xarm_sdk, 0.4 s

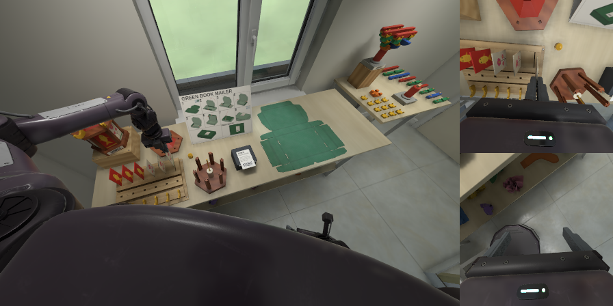R 230 -259 140, 34 0 -94, 0 -100 0, 110. L 435 402 205, 0 0 -100, 49 -87 0, 2. Base. Camera 119 17 822, 51 11 -85, 22 -98 0
right.set_servo_cartesian([229.5, -259.1, 139.7, -179.8, -19.9, -0.3])
right.set_gripper_position(850)
left.set_servo_cartesian([434.8, 401.7, 205.3, 179.8, -0.1, 29.5])
left.set_gripper_position(15)
base.move(0.0, 0.0, 0.0)

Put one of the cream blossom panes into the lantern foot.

right.set_servo_cartesian([229.7, -259.4, 139.6, -179.8, -19.9, -0.3])
left.set_servo_cartesian([436.0, 332.0, 297.1, 179.7, 0.0, 24.3])
left.set_gripper_position(0)
base.move(-0.2, -0.1, 0.0)
